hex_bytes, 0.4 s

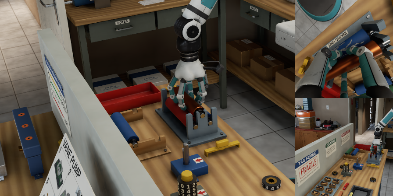R 86 755 1470, 1 100 0, -94 1 -35, 66, tips 0 -21 147, 25 -11 148, 29 42 147, -29 42 146, -25 -11 147. Base. Camera 844, -4 45 89, 100 8 0

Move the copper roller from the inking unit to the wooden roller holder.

800800800800800800C0E8008DF7806F48507457396E97A18CF6E779B91085E756800800800
